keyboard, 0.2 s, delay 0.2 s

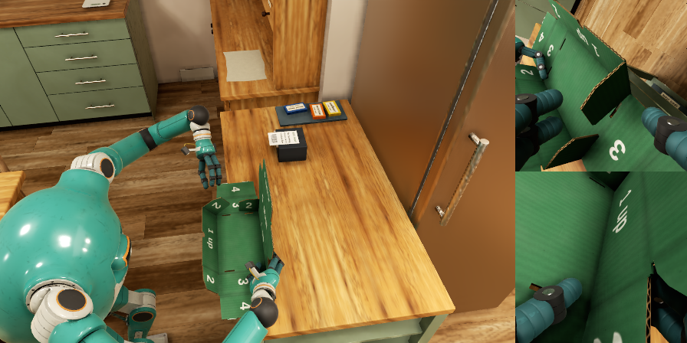R -8 1020 629, 1 46 89, 82 -52 26, 30, tips 0 -24 145, 12 24 147, -12 24 147. L -187 938 887, 16 63 -76, -52 71 48, 60, tips 0 40 146, 12 -37 147, -12 -38 147. Base. Camera 1898, -2 71 71, 100 3 0

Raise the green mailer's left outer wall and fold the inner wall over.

R> z12 L> a20 f19 w1 k9 q11 j12 z20
